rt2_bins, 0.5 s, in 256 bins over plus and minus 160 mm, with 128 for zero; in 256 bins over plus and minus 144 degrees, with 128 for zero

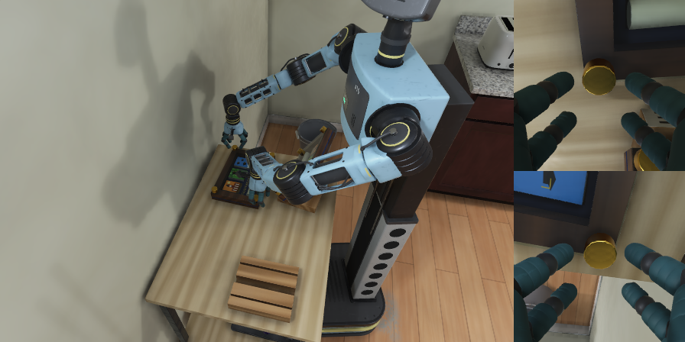R 478 -390 65, 0 -5 -100, 100 -9 0, 38, tips 19 -27 131, 19 27 131, -19 27 131, -19 -27 131. L 372 -70 64, -5 1 -100, -38 -93 1, 38, tips 19 27 131, 19 -27 131, -19 -27 131, -19 27 131. Base. Camera 386 748 1089, 0 -68 -73, -100 2 -2

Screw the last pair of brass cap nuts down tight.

0 128 128 128 128 128 128 170 128 128 128 128 128 128 128 128 128 128 128 128 129 121 128 128 128 153 167 128 128 128 128 128 128 128 128 128 128 128 128 128 128 128
